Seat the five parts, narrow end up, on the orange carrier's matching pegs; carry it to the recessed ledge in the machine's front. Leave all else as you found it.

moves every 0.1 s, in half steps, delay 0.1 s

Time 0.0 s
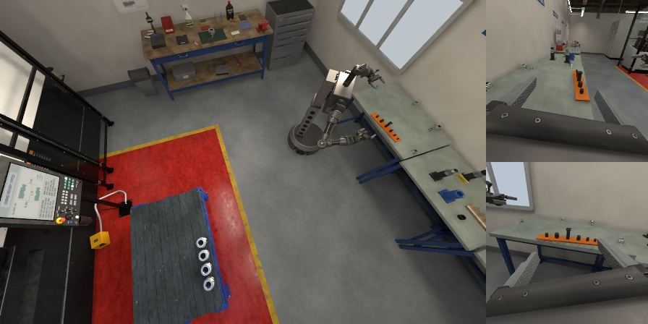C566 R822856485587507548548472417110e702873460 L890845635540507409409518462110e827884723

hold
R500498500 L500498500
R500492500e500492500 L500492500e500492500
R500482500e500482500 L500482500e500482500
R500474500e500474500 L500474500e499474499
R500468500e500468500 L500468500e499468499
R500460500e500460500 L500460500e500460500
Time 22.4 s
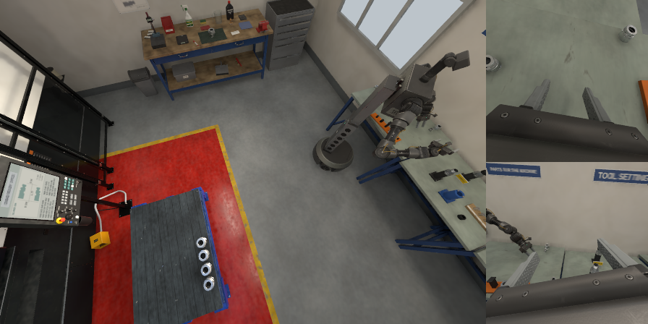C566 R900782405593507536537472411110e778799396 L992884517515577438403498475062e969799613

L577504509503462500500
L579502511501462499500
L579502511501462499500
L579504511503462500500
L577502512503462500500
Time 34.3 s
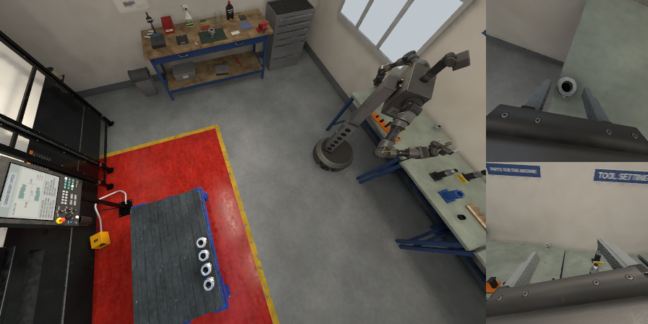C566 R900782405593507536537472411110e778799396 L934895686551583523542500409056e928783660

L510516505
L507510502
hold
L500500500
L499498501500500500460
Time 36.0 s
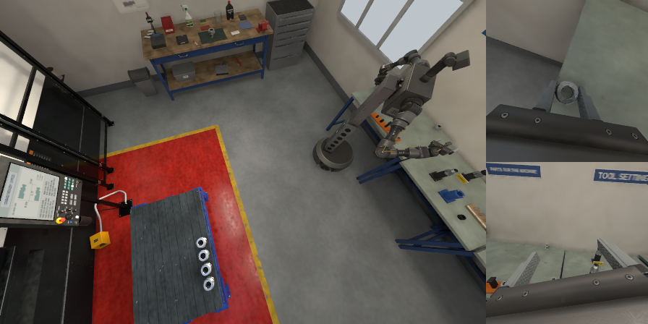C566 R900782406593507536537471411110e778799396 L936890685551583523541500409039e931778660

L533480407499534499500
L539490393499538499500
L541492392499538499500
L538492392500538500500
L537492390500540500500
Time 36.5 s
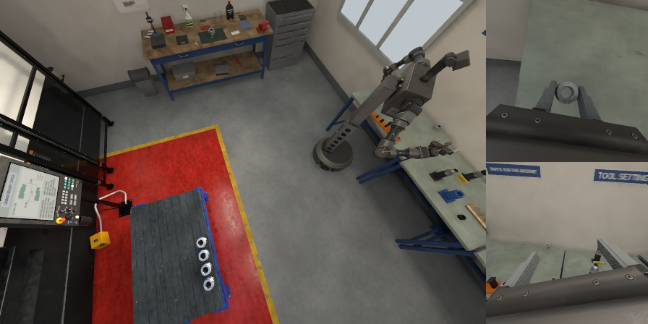C566 R900782406593507536536471411110e778799396 L944883662555583508513501401039e935772659

L534492390497540500500
L532492389497538500500
L525492387500538500500
L520492386500538500500
L513492385497538500500
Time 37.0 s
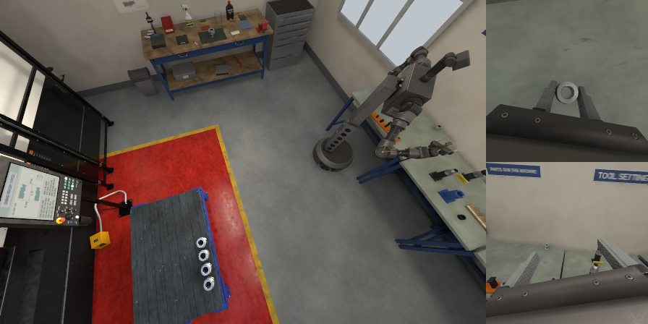C566 R900782405593507536537471411110e778799396 L953881632554583488478501403039e939770658

L507492384497538500500
L502494384500536500500
L496494384500536500500
L492494385499536501500
L487494386499534501500e511532485
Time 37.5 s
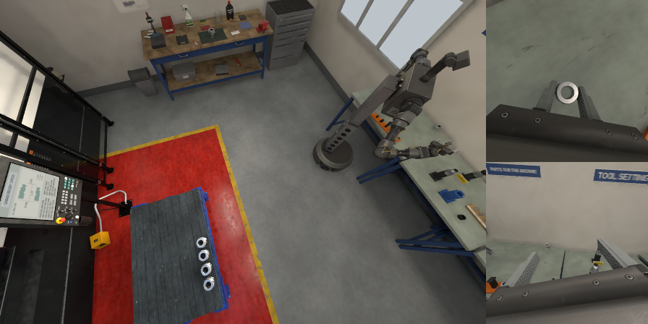C566 R900782405593507536537472411110e778799396 L954880601547583471446501416039e941774656

L481494388499532501500e513542478
L479494388500532500500
L474496392500532500500
L470496390499530501500
L467494393499528501500
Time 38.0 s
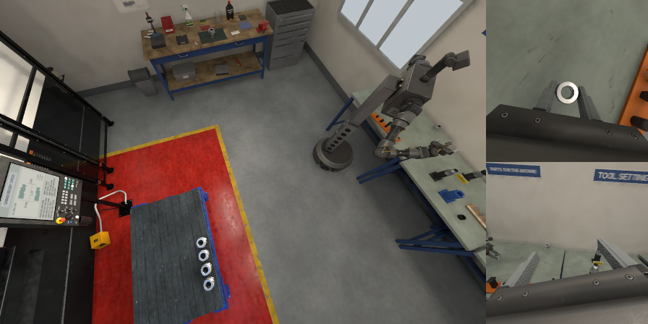C566 R900782405593507536537472411110e778799396 L949879571536583458423501436039e943785651

L465496394500530500500
L464496393500530500500
L463496394500528500500
L461496396499528501500
L461496396499528501500e539550415
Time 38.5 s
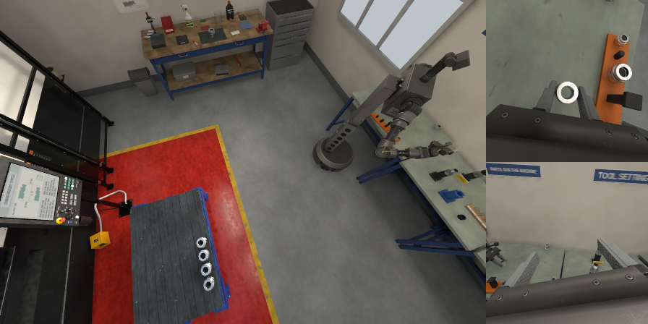C566 R900782405593507536537471411110e778799396 L939878541523583450409501459039e947803638

L461496396500528500500e547544399
L460496394500528500500
L460496394501528501500
L462500400501528501500
L467516412501524501500
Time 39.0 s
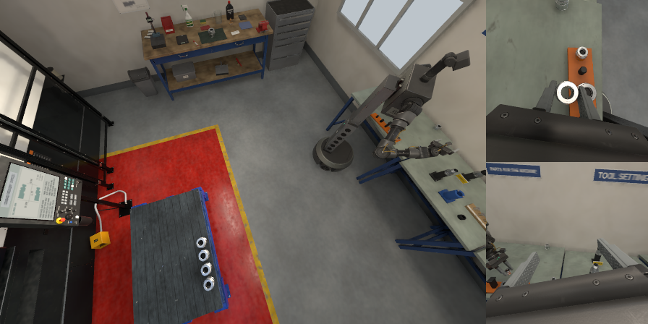C566 R900782405593507536536472411110e778799396 L928877510508583445401501487039e960816603

L473534427500518500500
L483536454499510501500
L490532480
L496520496
hold
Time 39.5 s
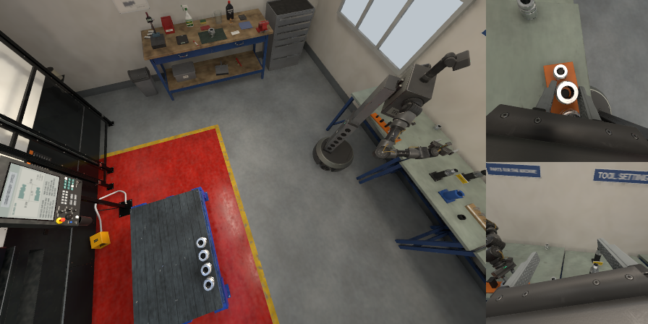C566 R900782405593507536537472411110e778799396 L923885496501583445400500499039e959822591

hold
hold
L500508503
L500516506499500499500
L500524506
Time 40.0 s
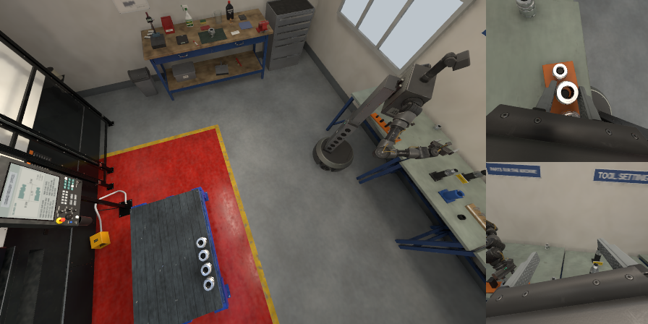C566 R900782405593507536537472411110e778799396 L923887496501583444400500498039e958822592

L500526503
L500526500
L500522500500500500514
L500512500500500500511
hold
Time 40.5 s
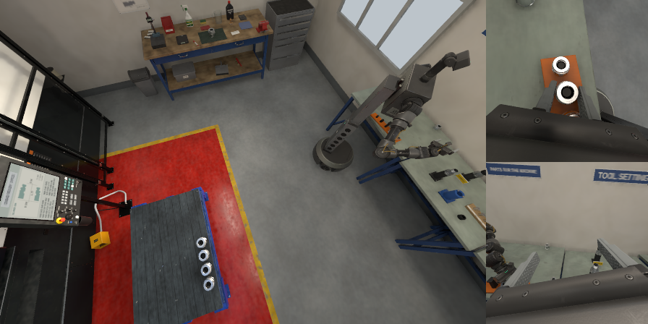C566 R900782405593507536537472411110e778799396 L922894497501583444400500499039e955825593

hold
hold
hold
L500478500
L503454500
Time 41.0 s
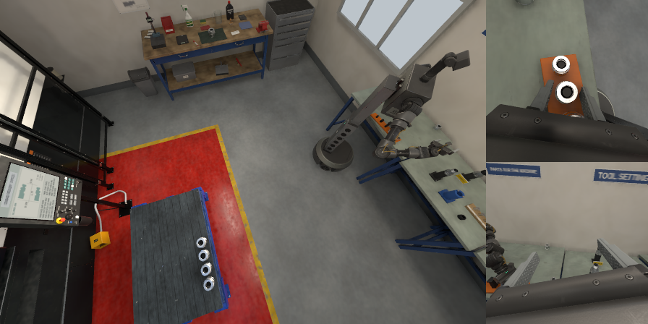C566 R900782405593507536537472411110e778799396 L922894497501583444400500498050e955825593

L515438502500498500500
L532436509500494500505
L566454514499482499500
L595480520499472499508
L609496524497468497500
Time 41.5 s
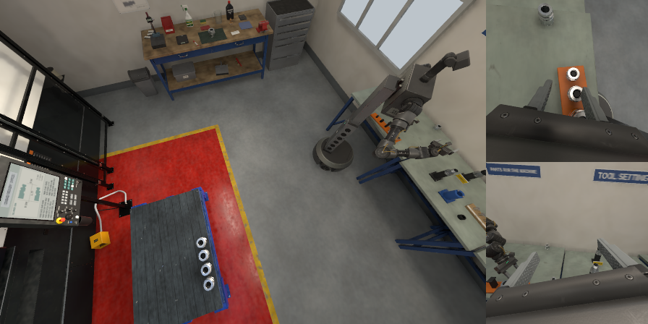C566 R900782405593507536537472411110e778799396 L933880499507582444401501489058e961818595

L612500524496468498504e513470539
L612502524497470497500e514470533
L613500525497468497504e510474529
L610500525497468497500
L613500525496468496503
